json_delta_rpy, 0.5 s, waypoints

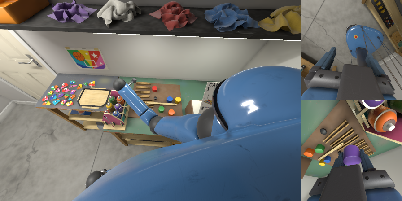R 580 -131 1044, 18 -29 -94, 86 52 0, 48. L 172 220 885, 0 0 -100, 5 -100 0, 94. Base. Head -28 58. Camera 91 -32 1741, 47 -25 -85, -47 -88 0

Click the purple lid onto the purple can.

{"right": {"position": {"x": -3.4, "y": 122.6, "z": 28.7}, "rotation": {"roll": 0.2, "pitch": -0.2, "yaw": -2.8}, "grip": 0.49}, "left": {"position": {"x": 0.0, "y": -0.2, "z": 0.0}}, "head": {"pan": -0.1, "tilt": 0.0}}
